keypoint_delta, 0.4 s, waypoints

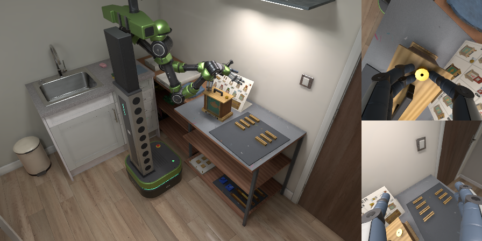R 366 880 1555, 86 50 4, 4 0 -100, 126, tips 0 -75 146, 12 74 147, -12 74 147. L 202 1123 1804, -1 100 -2, 37 2 93, 25, tips 0 22 144, 12 -22 146, -12 -18 145. Base. Camera 1331, -2 63 78, 100 4 0

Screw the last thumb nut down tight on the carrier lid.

R500500501i500500500m500500500 L500498498482499513522501498t500500500i500499500m500497500 B500500500
